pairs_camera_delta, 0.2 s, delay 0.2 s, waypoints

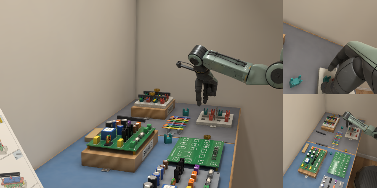R 284 33 1758, -7 96 26, 60 -17 78, 20, tips 19 29 149, 20 84 150, 8 52 86, -13 50 76. Base. Camera 1320, 2 -98 -21

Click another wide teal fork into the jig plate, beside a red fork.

position x=-9 y=-2 z=+1 rotation rx=+0.3 ry=+5.0 rz=+1.6 grip=-1 thumb thumb_x=+0 thumb_y=+0 thumb_z=+0 index index_x=+0 index_y=-1 index_z=+0 middle middle_x=+0 middle_y=+0 middle_z=+2 ring ring_x=+0 ring_y=-1 ring_z=+3 | base forward=-1 left=+0 turn_left=+0.0
